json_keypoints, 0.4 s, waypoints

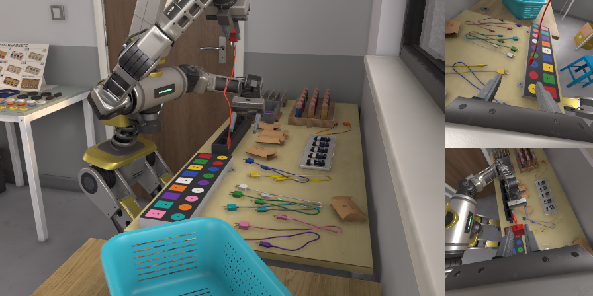R 419 -81 1203, -13 63 -77, 98 21 0, 22. L 384 63 882, 21 -79 -58, -97 -25 0, 70. Base. Camera 1006 -1188 1320, -46 82 -34, 87 49 0
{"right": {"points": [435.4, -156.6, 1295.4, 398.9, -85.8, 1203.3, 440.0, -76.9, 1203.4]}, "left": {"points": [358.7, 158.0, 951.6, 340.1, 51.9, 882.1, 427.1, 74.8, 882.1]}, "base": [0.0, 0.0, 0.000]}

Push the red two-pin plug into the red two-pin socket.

{"right": {"points": [435.5, -156.6, 1295.5, 409.8, -83.4, 1203.4, 429.4, -79.2, 1203.5]}, "left": {"points": [359.2, 151.4, 952.0, 340.4, 46.3, 881.2, 427.4, 69.2, 881.2]}, "base": [-0.1, 0.0, 0.000]}
